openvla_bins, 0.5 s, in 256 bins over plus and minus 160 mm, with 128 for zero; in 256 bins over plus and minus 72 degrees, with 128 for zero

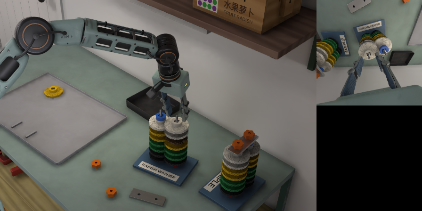R 59 22 1445, 14 63 77, -88 -28 39, 46. Base. Camera 1116, 0 -80 -59

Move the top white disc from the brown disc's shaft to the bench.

129 140 137 128 128 128 85 128 128 128
